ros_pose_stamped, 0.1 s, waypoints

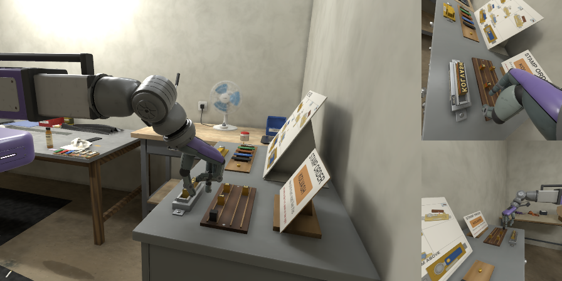R 688 159 1014, 0 -1 -100, 64 77 -1, 9, tips 15 28 122, 15 67 123, 6 36 86, -9 31 79, -18 32 70. Base. Camera 870 -349 1260, -30 92 -24, 95 32 4
pose: {position: {x: 0.6883, y: 0.1586, z: 1.0137}, orientation: {x: 0.341, y: 0.940, z: -0.003, w: 0.000}}
gripper: {position: 0.0089}
thumb: {thumb_x: 0.0153, thumb_y: 0.0276, thumb_z: 0.1220}
index: {index_x: 0.0153, index_y: 0.0670, index_z: 0.1228}
middle: {middle_x: 0.0062, middle_y: 0.0359, middle_z: 0.0865}
ring: {ring_x: -0.0091, ring_y: 0.0313, ring_z: 0.0786}
little: {little_x: -0.0183, little_y: 0.0318, little_z: 0.0705}
base: {forward: 0.0000, left: 0.0000, turn_left: 0.000}

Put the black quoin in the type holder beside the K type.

pose: {position: {x: 0.7279, y: 0.1349, z: 1.0087}, orientation: {x: 0.049, y: 0.999, z: 0.000, w: 0.001}}
gripper: {position: 0.0087}
thumb: {thumb_x: 0.0155, thumb_y: 0.0272, thumb_z: 0.1222}
index: {index_x: 0.0152, index_y: 0.0667, index_z: 0.1230}
middle: {middle_x: 0.0062, middle_y: 0.0362, middle_z: 0.0865}
ring: {ring_x: -0.0085, ring_y: 0.0311, ring_z: 0.0774}
little: {little_x: -0.0177, little_y: 0.0321, little_z: 0.0712}
base: {forward: -0.0007, left: -0.0002, turn_left: 0.000}
